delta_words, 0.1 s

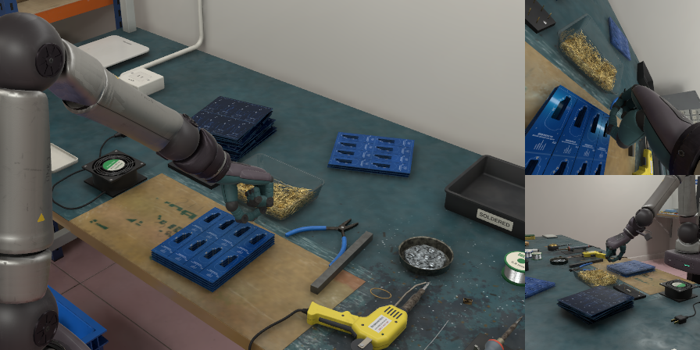R -16 777 1093, 25 94 -23, 75 -4 66, 0, tips 17 40 107, 19 51 108, 6 45 63, -10 42 56, -22 41 51. Base. Camera 821, 0 53 85, 100 1 0

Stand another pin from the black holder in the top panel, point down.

R right 1 near 2 tipaway 0t505522484i505479482m500500501r500500500l500500500 B500500500
